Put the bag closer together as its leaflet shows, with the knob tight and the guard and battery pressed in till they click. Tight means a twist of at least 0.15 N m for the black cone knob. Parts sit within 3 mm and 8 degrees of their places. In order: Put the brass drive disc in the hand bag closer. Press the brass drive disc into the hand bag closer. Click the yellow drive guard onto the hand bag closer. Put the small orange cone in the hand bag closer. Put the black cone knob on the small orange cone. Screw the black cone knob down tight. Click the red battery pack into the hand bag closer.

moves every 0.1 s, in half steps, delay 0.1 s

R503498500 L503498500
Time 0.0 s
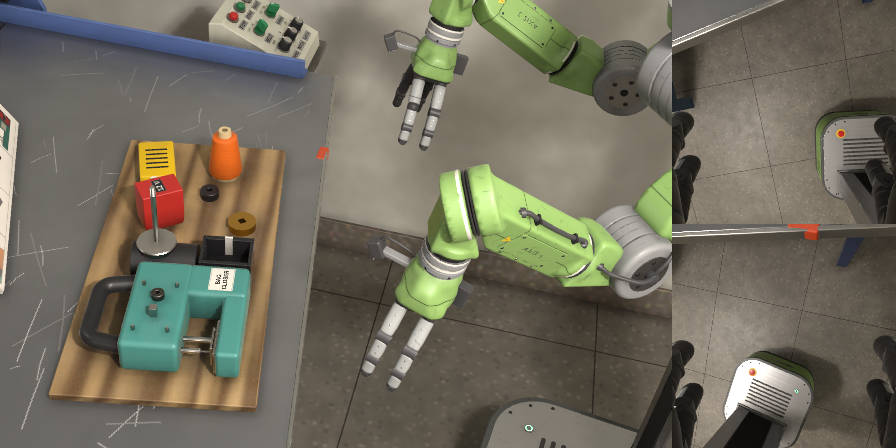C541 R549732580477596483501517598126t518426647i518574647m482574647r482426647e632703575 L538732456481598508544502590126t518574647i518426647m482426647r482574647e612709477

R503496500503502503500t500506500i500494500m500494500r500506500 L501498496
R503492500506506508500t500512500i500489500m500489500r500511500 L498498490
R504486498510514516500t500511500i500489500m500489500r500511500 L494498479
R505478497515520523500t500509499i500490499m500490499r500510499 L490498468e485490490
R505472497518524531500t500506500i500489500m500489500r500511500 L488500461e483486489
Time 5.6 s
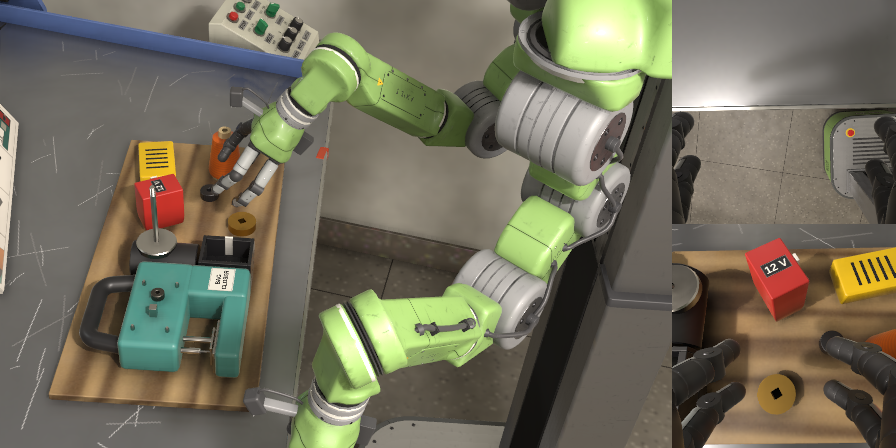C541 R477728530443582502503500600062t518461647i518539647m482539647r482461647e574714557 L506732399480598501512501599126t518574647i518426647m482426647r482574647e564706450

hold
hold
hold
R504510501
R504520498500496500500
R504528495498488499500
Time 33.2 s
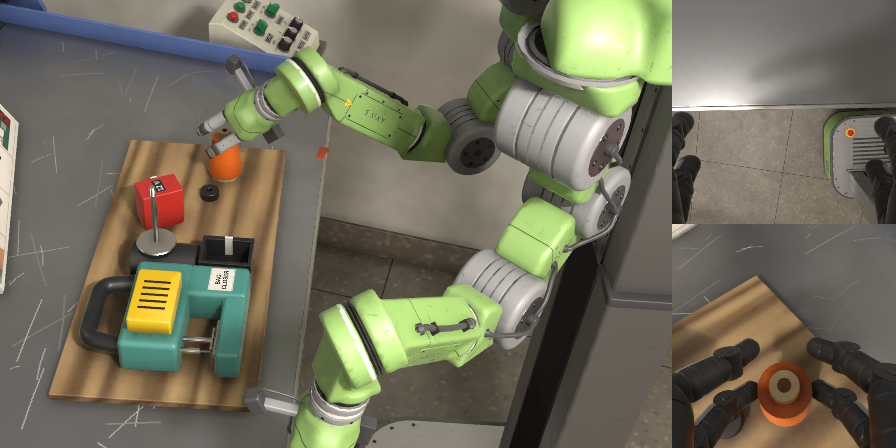C541 R469731562446572544563500577033t518475647i518524647m482527648r482473647e568721555 L506732399480598501512501599126t518574647i518426647m482426647r482574647e564706449

R501472498
R496456486500498500500m500493498r500506499
R493440471502496501500r500506498
R485428449500490500500m500493498
R480424434500488500500m500493498r500507498
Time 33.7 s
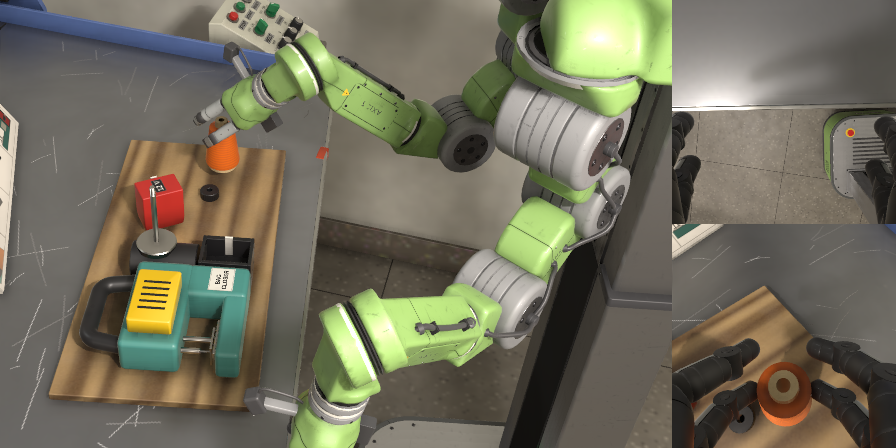C541 R468722559445572543562500578033t518475647i518524647m482527647r482473647e564719554 L506731399480598501512501599126t518574647i518426647m482426647r482574647e564706449

R475422424500486500500m500492498
R476424420500484500500
R477428415500482500500r500508498
R475432414500482500500
R472436412499484502500m500491497
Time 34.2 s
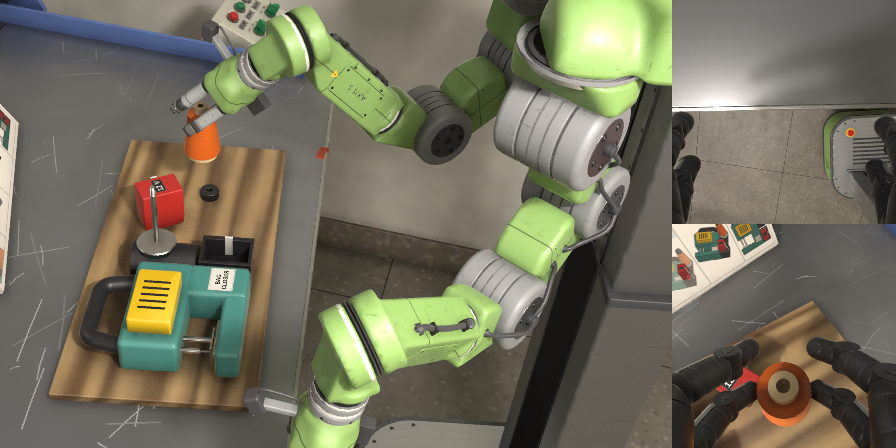C541 R462704540441572537552499586033t518475647i518524647m482526647r482473647e551708544 L506732399480598501512501599126t518574647i518426647m482426647r482574647e564706450

R472438412497482500500r500509498
R472444412497482500500
R474450413499482502500
R476462420499484502500r500510498
R479472428499484502500m500491498r500510497
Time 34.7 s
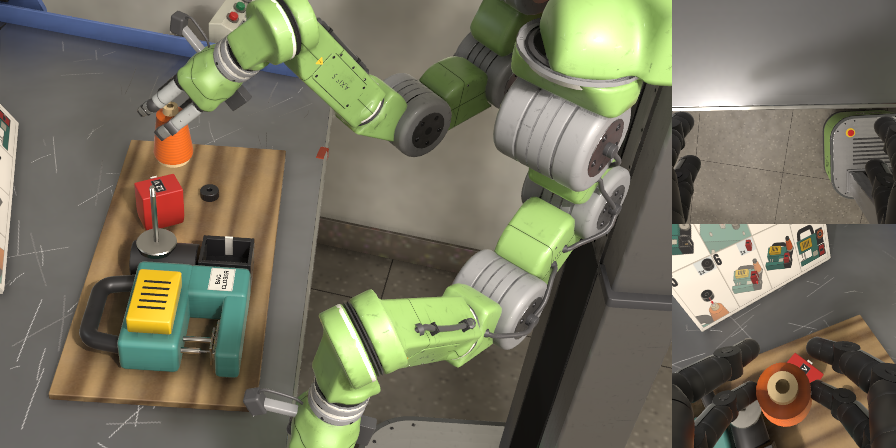C541 R454689516436572528539499592033t518475647i518524647m482526647r482473647e540696532 L506732399480598501512502599126t518574647i518426647m482426647r482574647e564706450

R483488442499486502500m500490498r500511497
R486502457499490502500
R492512478
R499512492m500489497r500511497
R503508500500498500500
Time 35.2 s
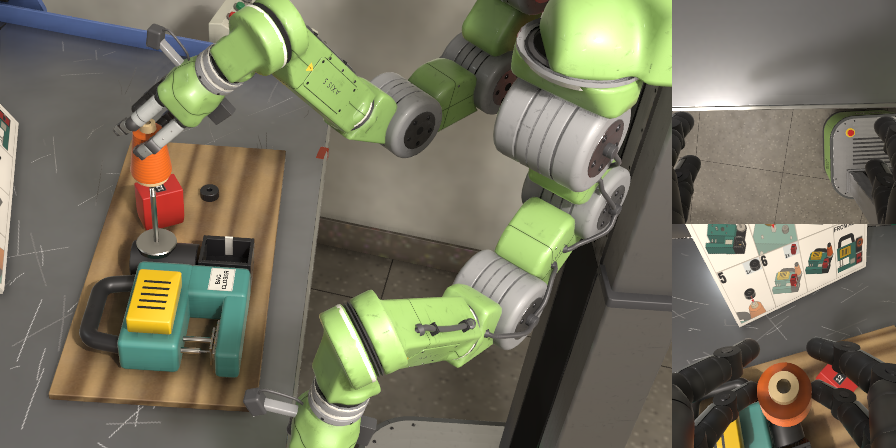C541 R449687502434572521530500595033t518475647i518524647m482527647r482474647e536693525 L506732399480598501512501599126t518574647i518426647m482426647r482574647e564706450

R503502503
Rm500488497r500512497
hold
hold
R503502503497500500500
R503506503m500487497r500513497
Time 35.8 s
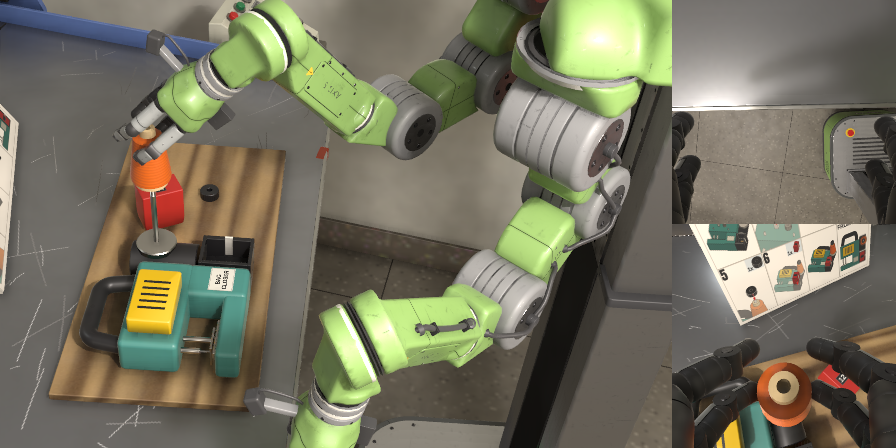C541 R449688502434572521529499596033t518475647i518524647m482526647r482474647e537693526 L506732399480598501512501599126t518574647i518426647m482426647r482574647e564706450

R502508504
R502508504
R503508503m500487496
R504508501r500513496
R504506501m500486496
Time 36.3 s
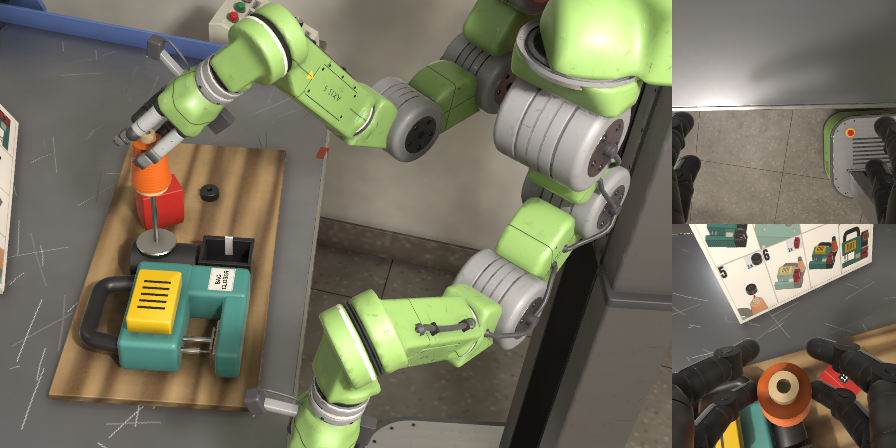C541 R449690502434572520530500596033t518475647i518524647m482526647r482474647e537695526 L506732399480598501512501599126t518574647i518426647m482426647r482574647e564706450

R503506503r500514496
R503508503
R503508503m500486496
hold
Rr500515496
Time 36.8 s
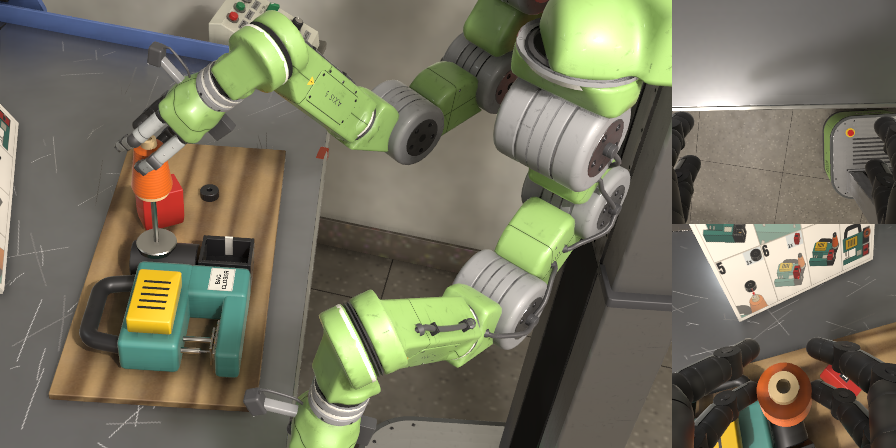C541 R449693502433572520529500596033t518475647i518524647m482526647r482474647e538696527 L506732399480598501512501599126t518574647i518426647m482426647r482574647e564706450

Rm500485496
hold
R502500501
R502508501
R503516503
R502530504r500516496
R502542504m500484495r500516495
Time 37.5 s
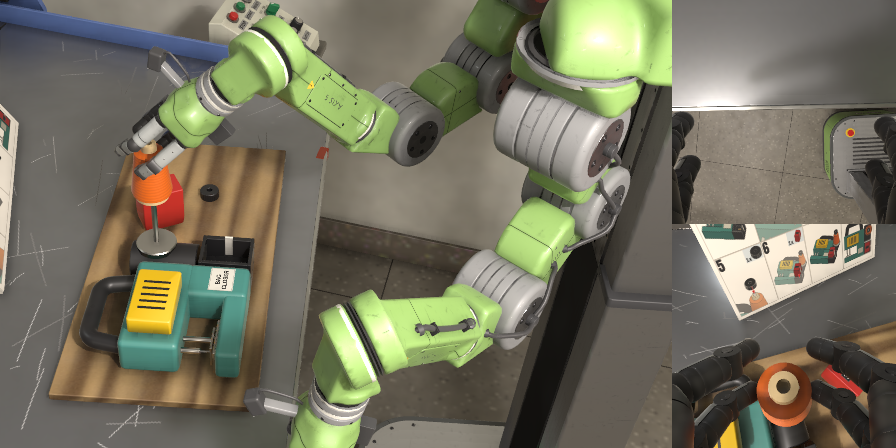C541 R449695502434572520530500596033t518475647i518524647m482526647r482474647e538697527 L506732399480598501512501599126t518574647i518426647m482426647r482574647e564706450

R503550503
R503550503500498500500
R503546503
R503542503m500483495r500516495
R503536503r500517495
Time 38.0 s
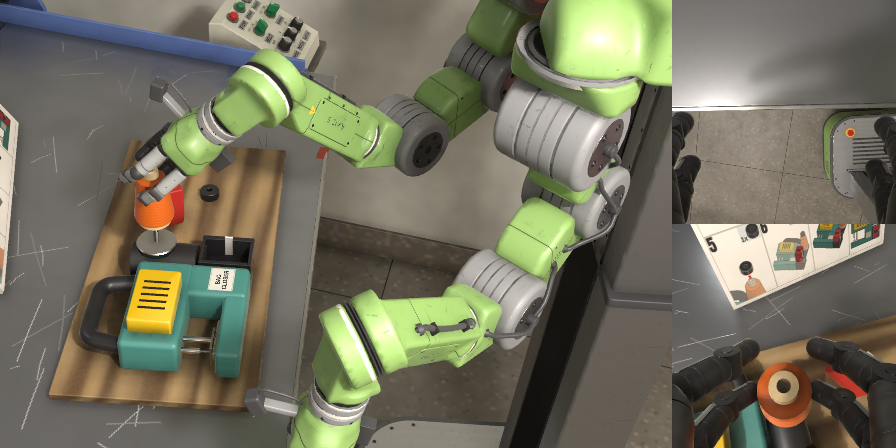C541 R449707502433572520529500596033t518475647i518524647m482526647r482474647e541704530 L506732399480598501512501599126t518574647i518426647m482426647r482574647e564706450

R502530501
R503524503
R503518503t500497500i500503500m500485495r500514495
R503512503t500492500i500509500m500491496r500508496
R502508501t500487500i500514500m500499498r500501498
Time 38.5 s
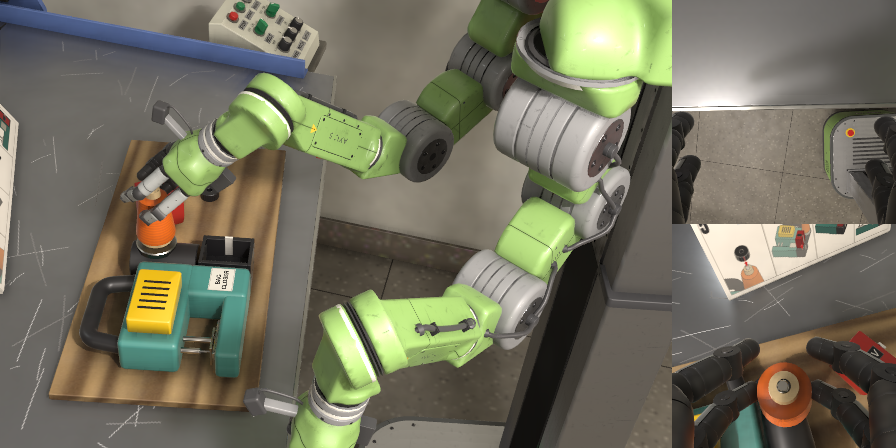C541 R449715502433572520529500596034t518475647i518525647m482526647r482474647e543708531 L506732399480598501512501599126t518574647i518426647m482426647r482574647e564706450

Rt500489500m500502498r500499498
Rm500504499r500497499
Rm500505500r500495500
R503498503m500507501r500492501
R503496503m500508502r500491502
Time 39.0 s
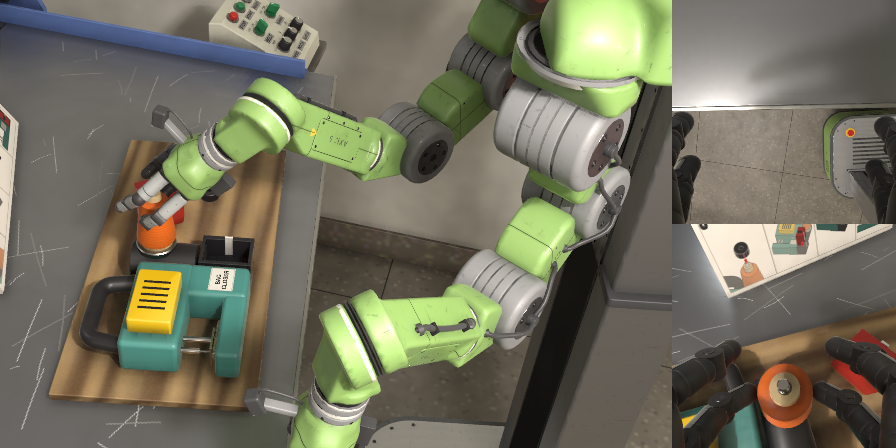C541 R449716502433572520529500596061t518461647i518538647m482530645r482471645e543708532 L506732399480598501512501599126t518574647i518426647m482426647r482574647e564706450

R503486503m500507501
R503472503t500503500i500497500m500497501r500503501e491492492
R503452503t500505500i500495500m500495500r500505500e486484488
R508436506500498497500t500505500e482474487
R528428523503492487500t500501500i500499500m500499500r500501500
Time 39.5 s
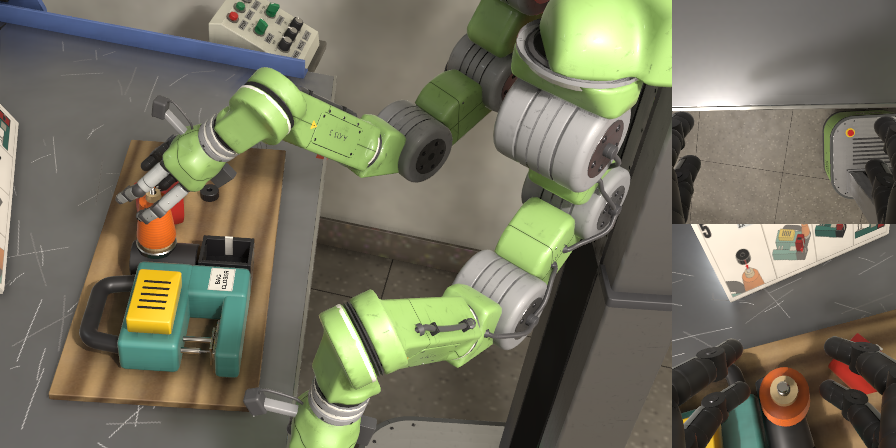C541 R449711502433572520529500596057t518464647i518537647m482534647r482466647e542706531 L506732399480598501512501599126t518574647i518426647m482426647r482574647e564706450

R548438543508484475500t500508498i500488498m500488498r500512498
R560472566510474464500t500502500i500498500m500499500r500501500
R561510577512468455500t500507499i500491499m500492499r500509499
R552544585510464451500t500498501i500503501m500505501r500495501
R539564585507462451500
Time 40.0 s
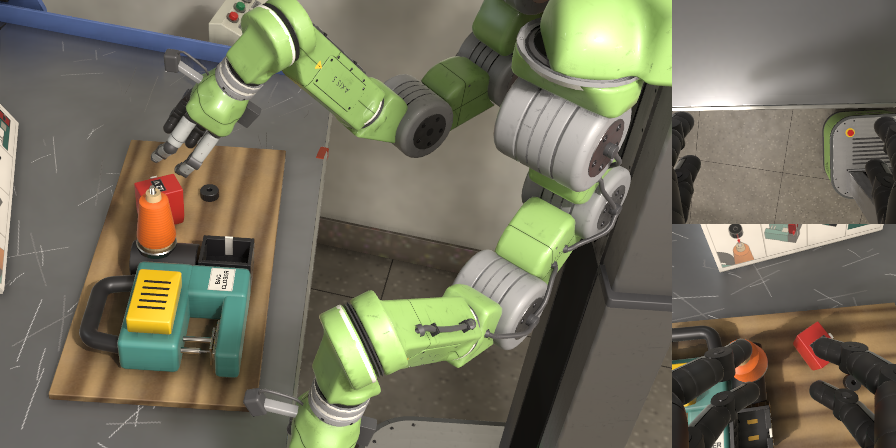C541 R460701513448584514511490599043t518470646i518529646m482528646r482472646e542698536 L506732399480598501512501599126t518574647i518426647m482426647r482574647e564706450

R522578583504462454500
R510584579503462456500
R499584572499464460500
R492580566497468466500
R488570555496474473500
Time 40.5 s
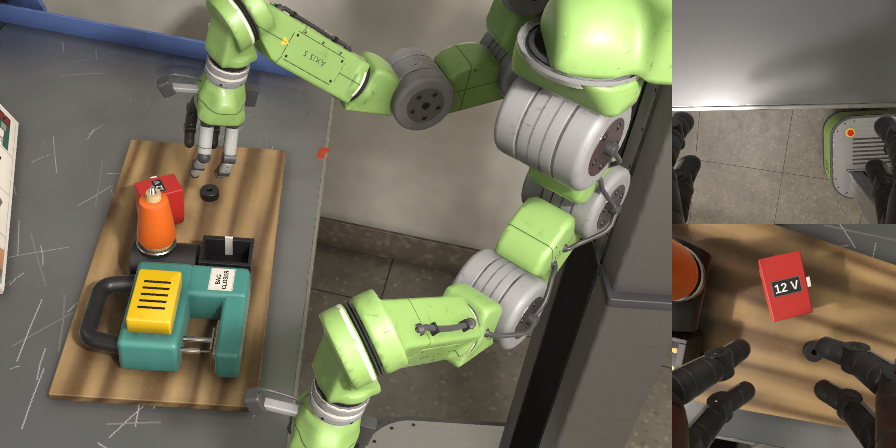C541 R466723534484599504470491595047t518468647i518531647m482531647r482469647e542695550 L506732399480598501512501599126t518574647i518426647m482426647r482574647e564706450

R486560545497478479500
R485548534497484485500
R488540524498488490500
R493526515498492496500
R498516506
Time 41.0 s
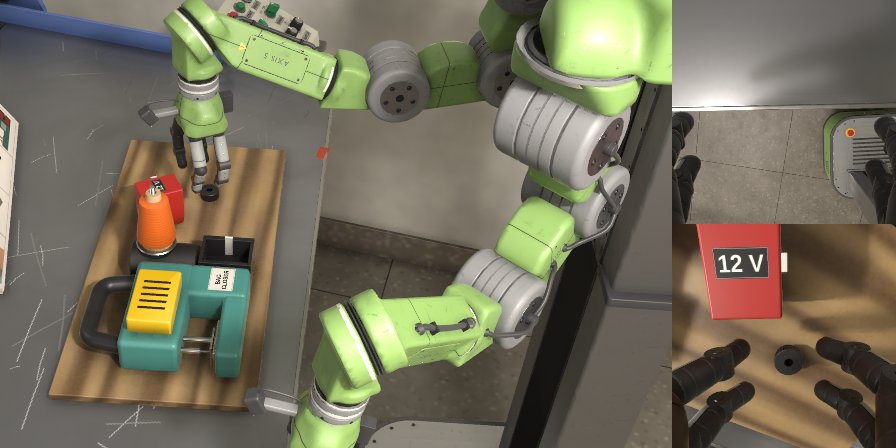C541 R462737543500600500454500589047t518468647i518531647m482531647r482468647e536696553 L506732399480598501512501599126t518574647i518426647m482426647r482574647e564706450

R500508503
R502502501500500500500
hold
hold
R502510501
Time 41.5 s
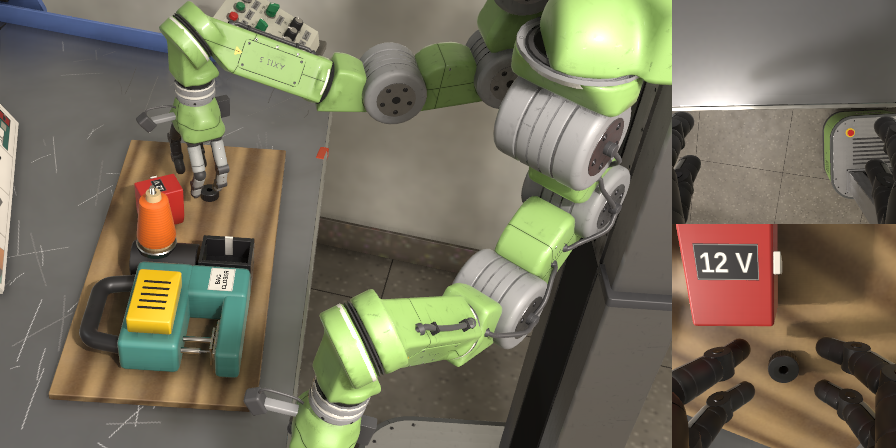C541 R462738544500600500453500588047t518468647i518531647m482531647r482468647e535697553 L506732399480598501512501599126t518574647i518426647m482426647r482574647e564706450

R503520500
R502528501e507510501
R502530501t500503500i500497500m500497500r500503500e507504501
R502528501t500509500i500491500m500491500r500509500e507504501
R503522500t500510500m500491500r500509500e507504501
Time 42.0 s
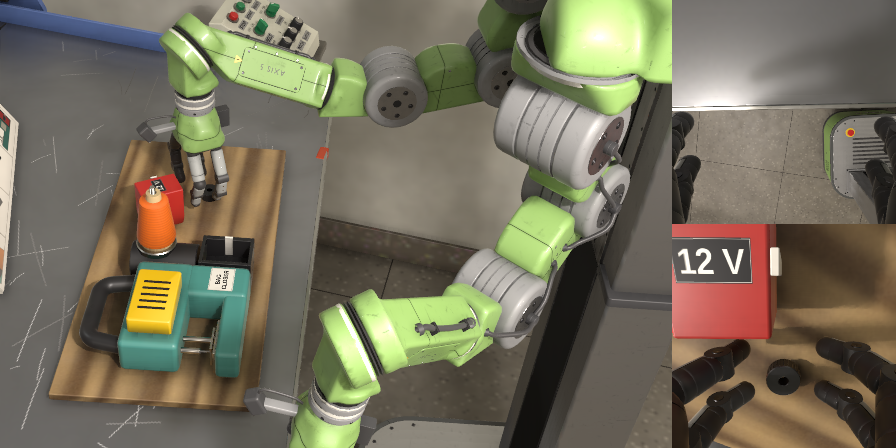C541 R462744544500600500453500588045t518470647i518530647m482530647r482470647e537698553 L506732399480598501512501599126t518574647i518426647m482426647r482574647e564706450

R502514501t500505499i500493499m500493499r500506499e506500499 Le500502500
R502506501t500502500i500498500m500498500r500502500e504496501 Le498504499
R502502501t500501500i500499500m500499500r500502500e503500500
Rt500504499i500495499m500495499r500505499e503500500
Rt500508498i500490497m500490497r500510497
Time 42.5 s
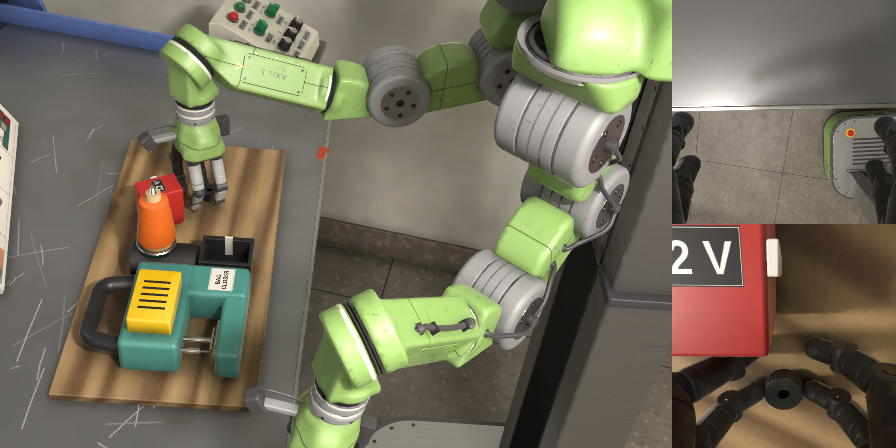C541 R462747544500600500453500588029t518477647i518523646m482523646r482477646e537698553 L506732399480598501512501599126t518574647i518426647m482426647r482574647e564706449

Rt500510497i500486496m500486496r500514496
Rr500512496
Rm500487496r500512496
Rt500494503i500508504m500499501r500501501
Rt500493503i500510504
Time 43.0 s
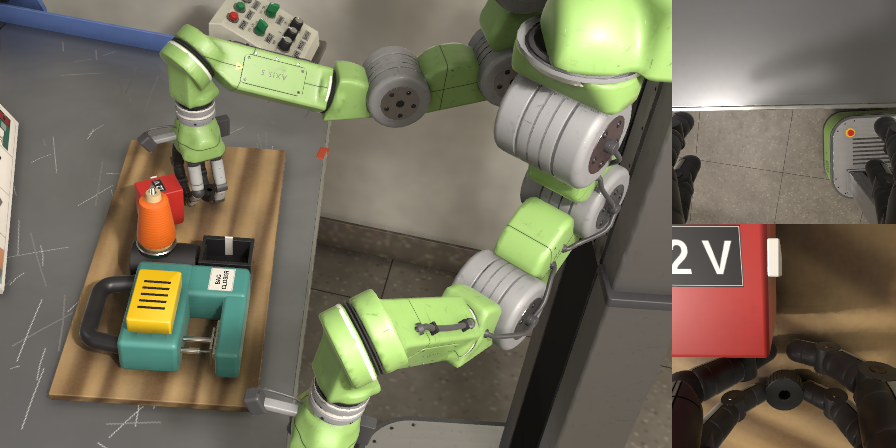C541 R462747544500600500453500588005t518488644i518509643m482520646r482480646e537698553 L506732399480598501512501599126t518574647i518426647m482426647r482574647e564706449

hold
hold
R503500503
R503496503m500498500r500503500
R502488501m500497500
R503476500
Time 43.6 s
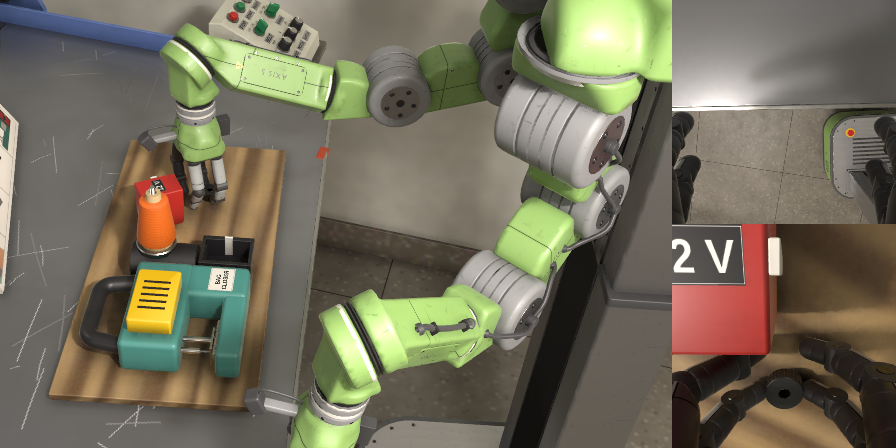C541 R462747544500600500453500588022t518481647i518519647m482521647r482479647e537698553 L506732399480598501512501599126t518574647i518426647m482426647r482574647e564706449

R508458491m500496499r500504499
R514446480
R518432466m500496499
R520424451m500496499
R516420440500500500500m500495499r500505499
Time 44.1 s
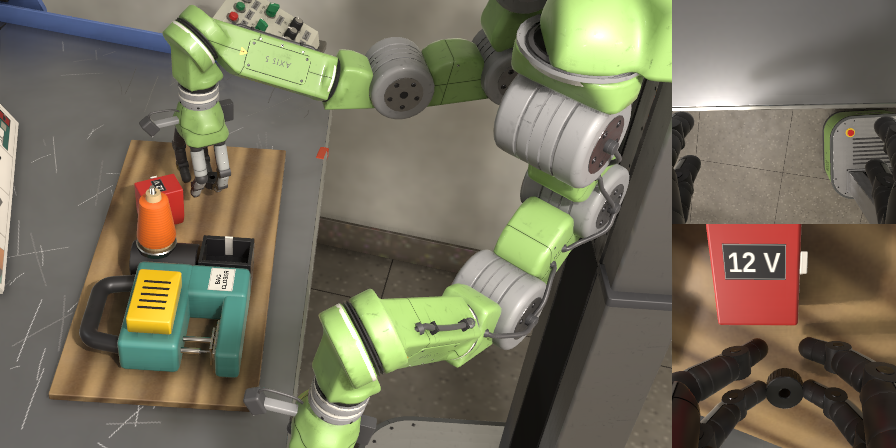C541 R464736540500600500453500588022t518481647i518519647m482521647r482480647e538693552 L506732399480598501512501599126t518574647i518426647m482426647r482574647e564706449

R510420432m500495498r500505498
R499422429
R491424427m500495498r500505498
R478430427
R468434426m500494498r500506498
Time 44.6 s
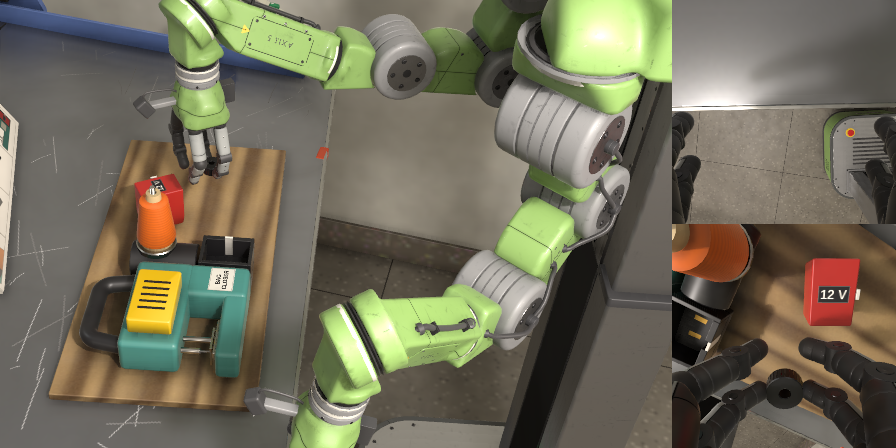C541 R464714520500600500453500588022t518481647i518519647m482520647r482480647e532676542 L506732399480598501512502599126t518574647i518426647m482426647r482574647e564706449

R460444430
R456452434
R454466446
R455478454
R462494468m500493498r500507498
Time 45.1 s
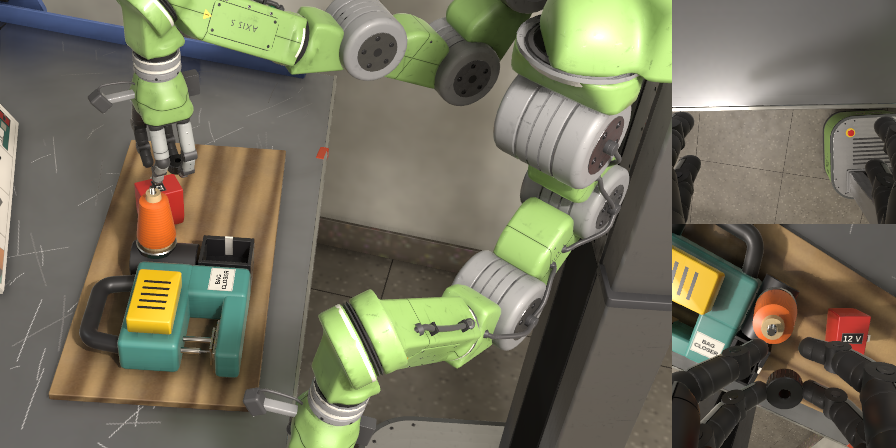C541 R454703505501600501453500588022t518481647i518519647m482520647r482480647e521665534 L506732399480598501512502599126t518574647i518426647m482426647r482574647e564706450

R471506478
R483514489
R493514496
hold
hold
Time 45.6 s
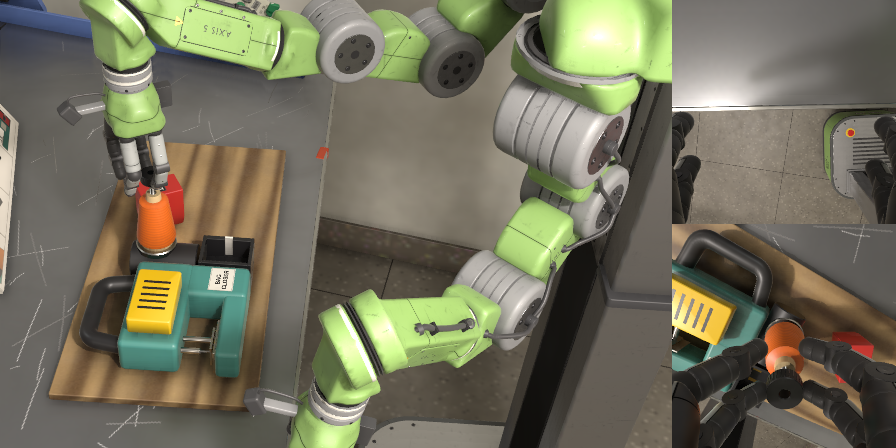C541 R447704499501600500453500588022t518481647i518519647m482520647r482480647e514665529 L506732399480598501512501599126t518574647i518426647m482426647r482574647e564706450

Rm500492498r500508498
Re506488502
Re506486502
hold
hold
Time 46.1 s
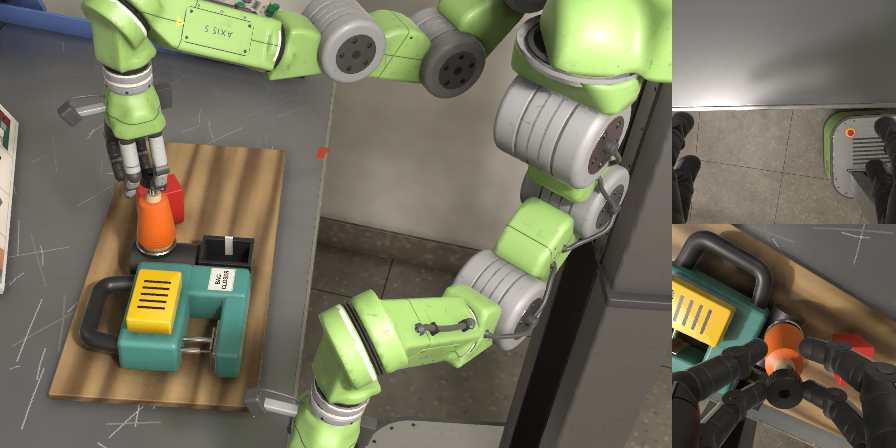C541 R447705499500600500453500588022t518481647i518519647m482520647r482480647e515664530 L506732399480598501512501599126t518574647i518426647m482426647r482574647e564706450

Rr500508497
R503502503m500491497
R505506504500498500500r500509497
R505510504
R503508503
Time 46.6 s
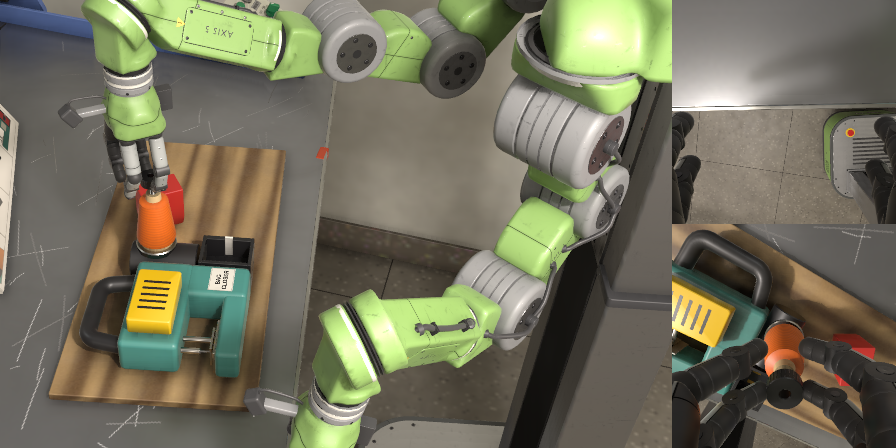C541 R447705499500600500453500588022t518481647i518519647m482520647r482480647e515665530 L506732399480598501512501599126t518574647i518426647m482426647r482574647e564706450

R502508501
R502508501
R503510503
R503510503m500490497
R503510503
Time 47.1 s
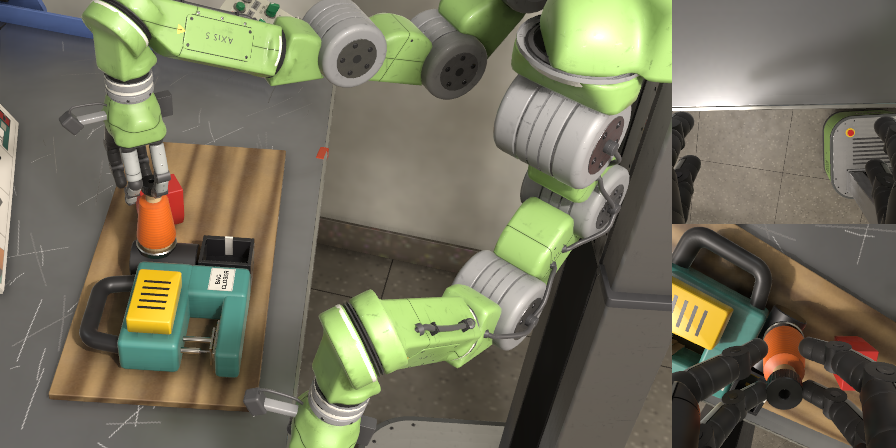C541 R447708499500600500452500588022t518481647i518519647m482520647r482480647e515667530 L506732399480598501512501599126t518574647i518426647m482426647r482574647e564706450

R503512503r500510497
R503498503
hold
hold
hold
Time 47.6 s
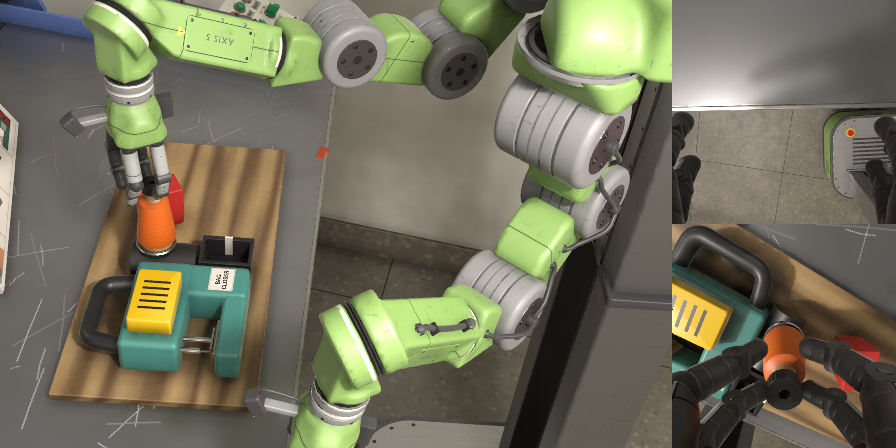C541 R447708499500600500452500588022t518481647i518519647m482520647r482480647e515667530 L506732399480598501512501599126t518574647i518426647m482426647r482574647e564706449

R503498503
hold
R501498506499514502500m500490497r500511497
R498498512499558502500e499502504
R499498517500600500500e498502506
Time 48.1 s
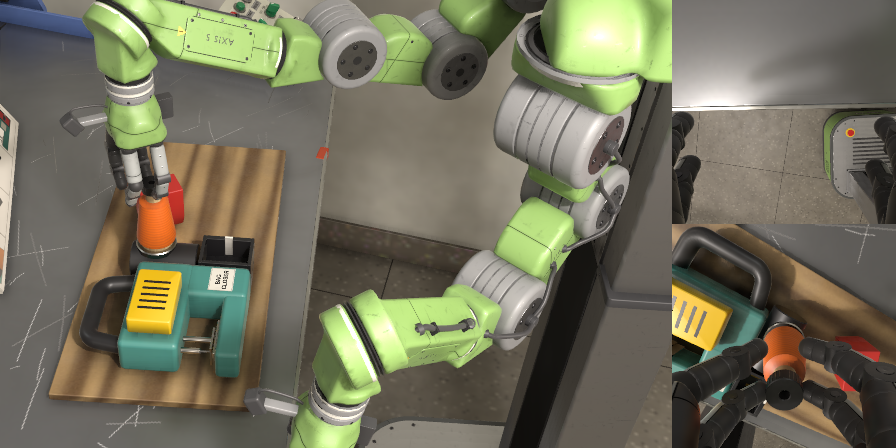C541 R447708499500600500455500589022t518481647i518519647m482519647r482480647e515667530 L506732399480598501512501599126t518574647i518426647m482426647r482574647e564706450

R500498521500618500500e499504507
R505500522500622500500e501506508
R509500520500622500500r500511497e505504509
R512500517500622500500m500489497e506506508
R516498516500622500500e508506506
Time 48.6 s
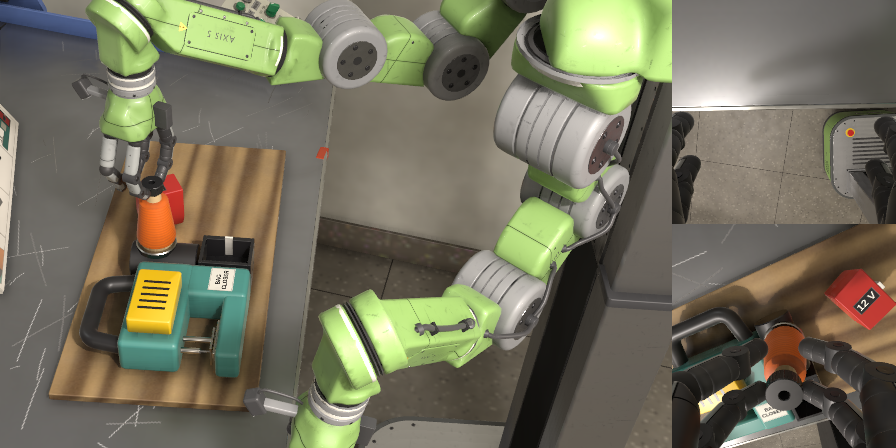C541 R448708504500600500558500581022t518481647i518519647m482520647r482480647e516669533 L506732399480598501512501599126t518574647i518426647m482426647r482574647e564706450

R518498513500622500500m500489496r500511497e509502505
R519500508500622500500e512500505
R519500505500622500500e513498503 Le498502499
R520498501501622498500e512500502
R521500497501624498500m500488496e510500498
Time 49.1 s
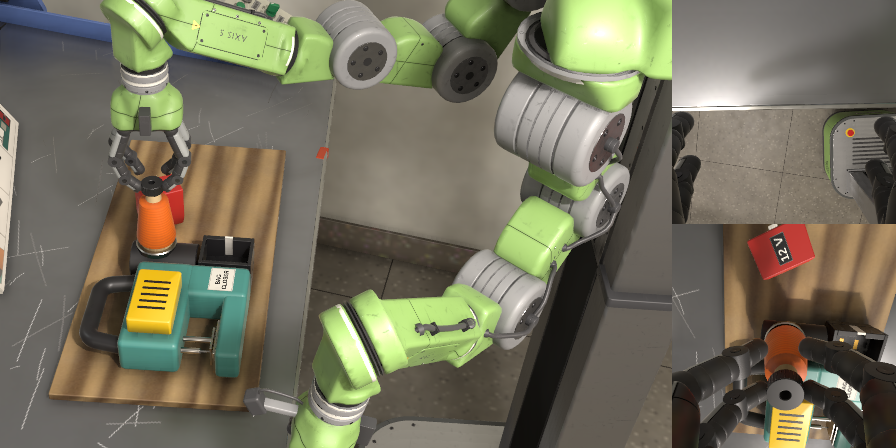C541 R451708506499600500600501498022t518481647i518519647m482520647r482481647e520670534 L506732399480598501512501599126t518574647i518426647m482426647r482574647e564706450

R518500494500622500500r500511496e510498498 Le498502499
R516500490500622500500e507500495
R513500487498622499500e502502494
R510498485498624499500m500487496e501500493
R506498484500622500500e498498490
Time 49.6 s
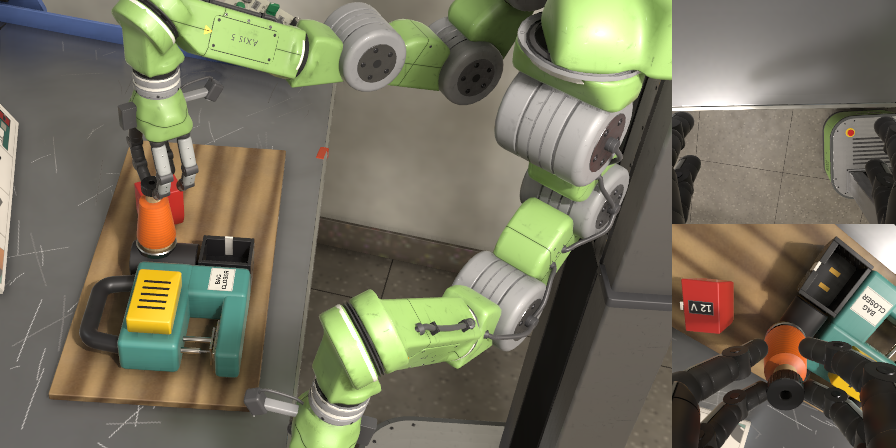C541 R455708503500600500536500407022t518481647i518519647m482520647r482481647e522670533 L506732399480598501512501599126t518574647i518426647m482426647r482574647e564706449

R501500483500622500500e493500489
R497500485500622500500e492498491
R493498486499624502500e489498491
R491498489499624502500m500487496e486498491
R488498493499622502500e485498493
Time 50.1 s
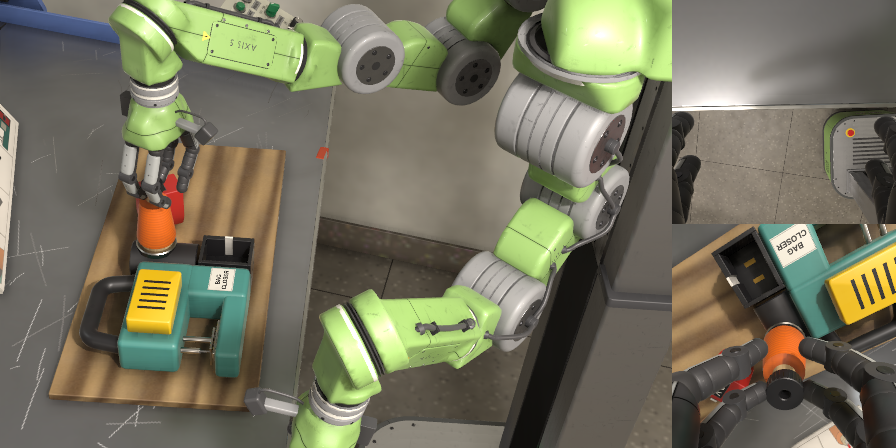C541 R455709498500600500443501418022t518481647i518519647m482520647r482481647e521669531 L506732399480598501512501599126t518574647i518426647m482426647r482574647e564706449

R485498496499622502500e485496493
R484500497499622502500e484502494
R485498503499622502500m500487495
R486498507499608502500t500496500i500504500m500491496r500508496
R493498505499564502500t500490500i500510500m500498497r500501497
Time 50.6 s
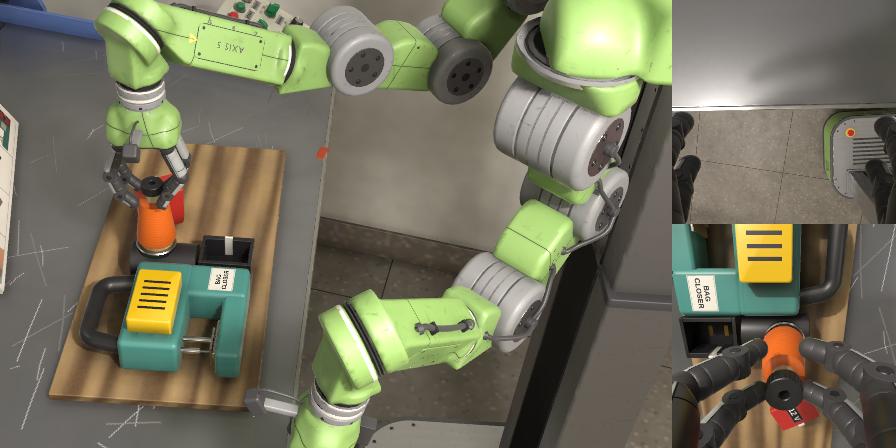C541 R451709497500600500401500512022t518481647i518519647m482519647r482480647e517670529 L506732399480598501512501599126t518574647i518426647m482426647r482574647e564707449

R499498504500524500500m500500497r500499497
Rm500502498r500498498
Rm500503499r500497499
Rm500505500r500497500
Rm500507502r500495502
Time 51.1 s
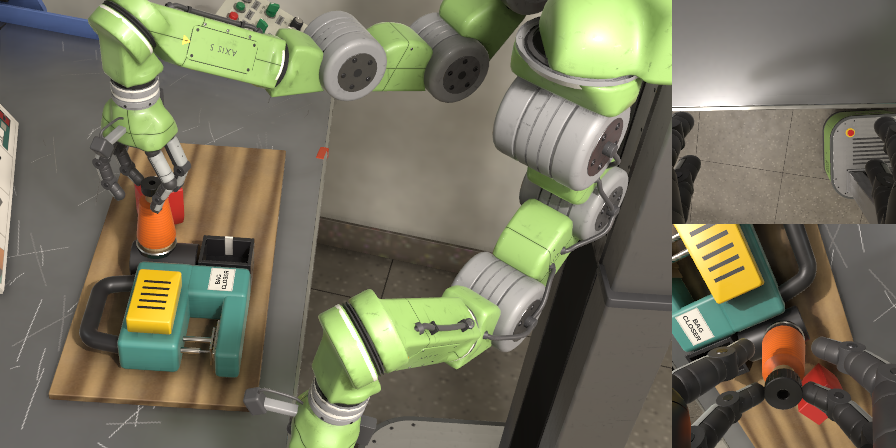C541 R450709497500600500408500540041t518471647i518529647m482522644r482477644e515671529 L506732399480598501512501599126t518574647i518426647m482426647r482574647e564707449

Rm500506502r500495502
Rr500496502
Rm500502501
hold
R506498502499486502500
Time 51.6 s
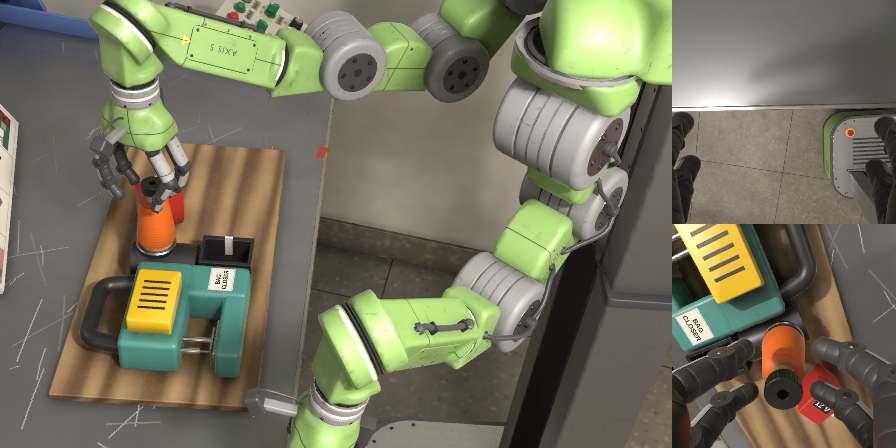C541 R449709497500600500408500540042t518471647i518529647m482528646r482471647e515671529 L506732399480598501512501599126t518574647i518426647m482426647r482574647e564707449

R512498502499444502500
R516500506500404500500
R518500510501384498500
R514498514500380500500
R509498518500380500500
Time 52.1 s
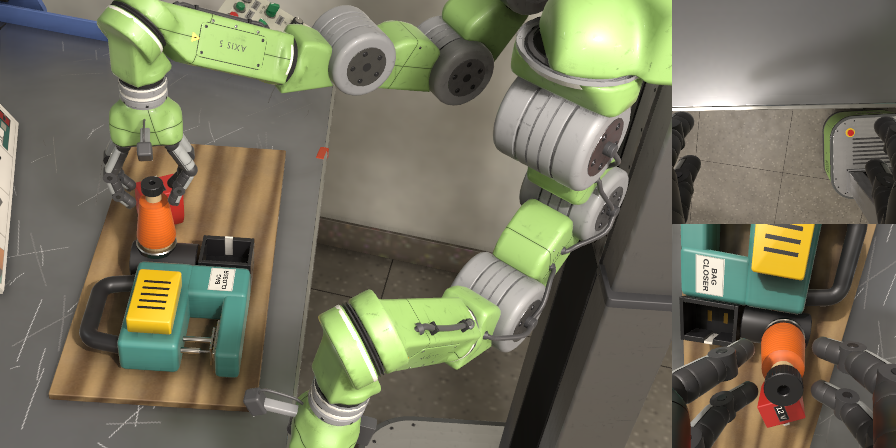C541 R452709498500600500403500474042t518471647i518529647m482529646r482471647e518669530 L506732399480598501512501599126t518574647i518426647m482426647r482574647e564707449

R504500517500380500500
R498498514501380498500e498486506
R497498510501380498500t500504500i500496500m500496500r500504500e492494501
R495500506500380500500t500505500i500495500m500495500r500505500e492498501
R497498503500380500500t500505500i500495500r500505500e493500499
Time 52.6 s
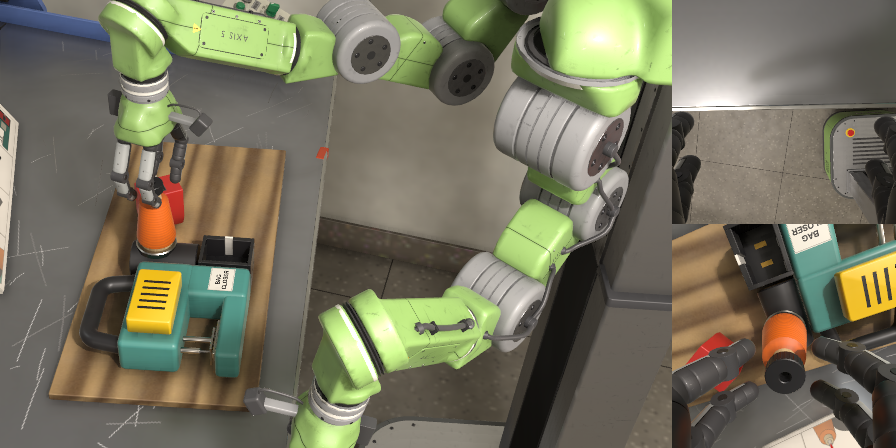C541 R452709501501600500475500403038t518473647i518527647m482527646r482473647e520666532 L506732399480598501512501599126t518574647i518426647m482426647r482574647e564707449

R500498503500380500500t500505500i500495500m500495500r500505500e496502499
R503498503500380500500t500506499i500491498m500492498r500508498
R503500503500378500500t500501500i500499500m500499500r500501500
R503500503500378500500i500500501m500500501r500501500
R503500503500380500500t500499500i500502501m500501501
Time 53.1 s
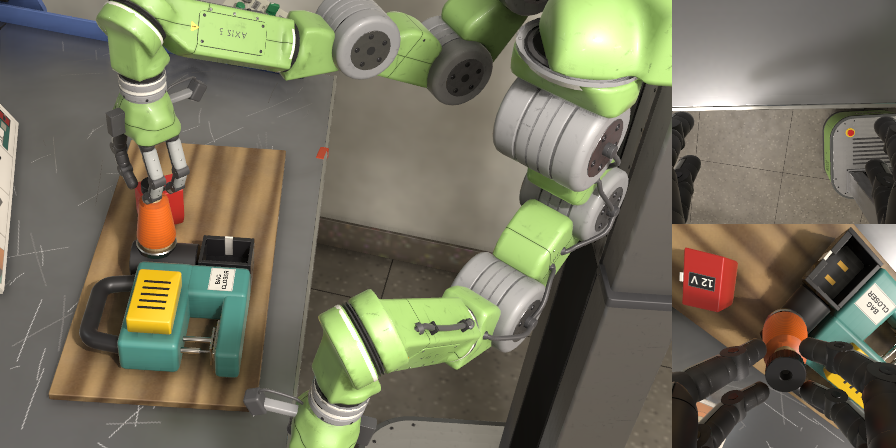C541 R451709501501600500580500440026t518479646i518521646m482521646r482479646e520663532 L506732399480598501512501599126t518574647i518426647m482426647r482574647e564707449

R503498503500380500500
R503498503500380500500
R502498501499380502500
R503500503499382502500
R503500503500380500500
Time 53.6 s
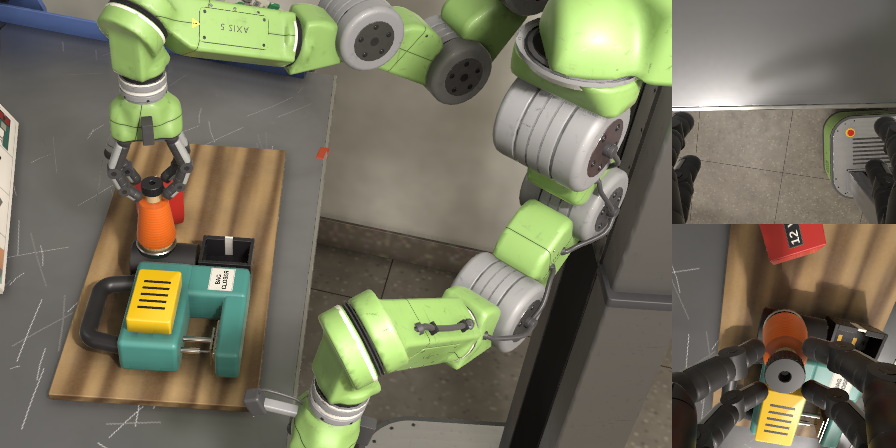C541 R451709501500600500592500540026t518479646i518521647m482521647r482479646e521661533 L506732399480598501512501599126t518574647i518426647m482426647r482574647e564707449

R503498503500380500500
R502496501500380500500t500503500i500496500m500496500r500503500
R503498503500380500500t500509500i500495500m500490500r500509500
R503498503500380500500t500510500i500495500m500495500r500509500
R503500503500382500500t500504500i500494500m500495500r500504500
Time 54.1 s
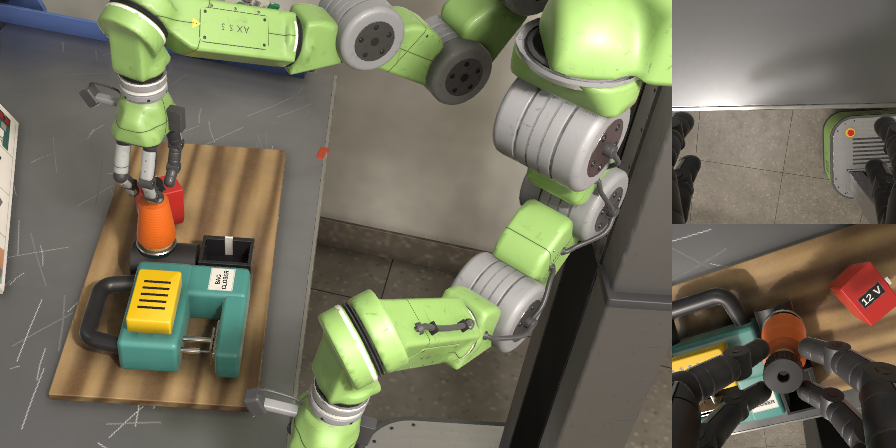C541 R451709501500600500509500600015t518486646i518517647m482515647r482486646e521661533 L506732399480598501512501599126t518574647i518426647m482426647r482574647e564707449

R503498503500394500500t500503500i500494500m500496500r500504500
R503498503500436500500i500496499m500496499r500503499
Rt500514494i500481491m500480491r500520491
Rt500523487i500469480m500468480r500533480
R503498503499500502500i500472483m500471482
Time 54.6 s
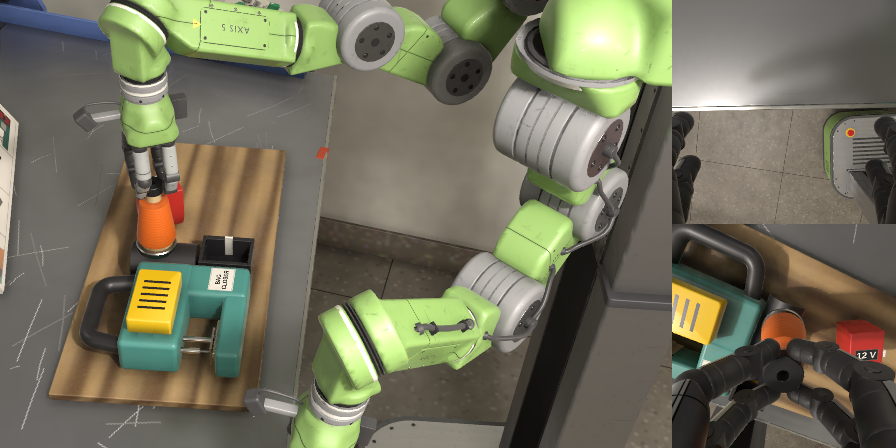C541 R451709501500600500461500592001t519491645i518509645m482508645r482491645e521661533 L506732399480598501512501599126t518574647i518426647m482426647r482574647e564707449

Rt499516492i500480489m500478488r500522488
R502494501t499512494i500484492m500484491r500517491
R502494501500514500500t499510496i500487495m500487494r500513494e491508498
R502494501500558500500t499508497i500489496m500490495r500511495
R502496501500600500500t499505498i500492497m500493497r500508497
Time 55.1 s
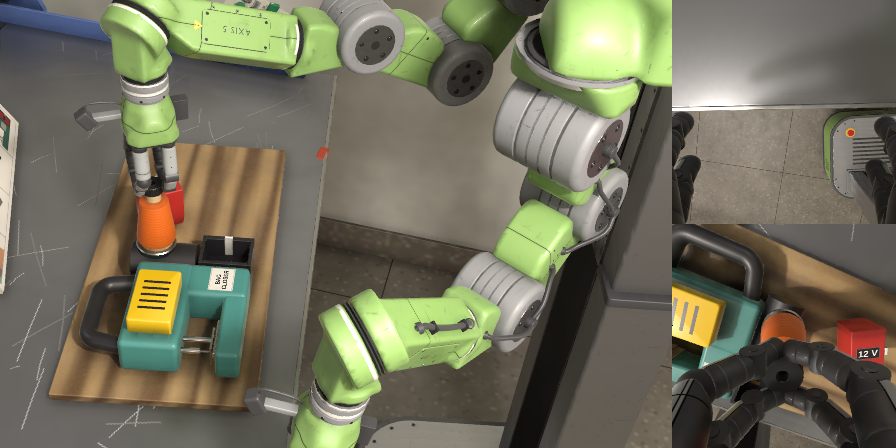C541 R451709501499600500468500595000t520494645i518506644m482504644r482496644e521663533 L506732399480598501512501599126t518574647i518426647m482426647r482574647e564707449

R502496501500622500500t499503498i500495498m500496498r500504498
R500498503500624500500t499501499i500498499m500498499r500501499
R500498503500624500500t499500500i500499500m500499500r500499500
R500498503500624500500i500501501m500500501r500499501
R500498503500624500500t499499500i500502501m500501500r500498501e494506498
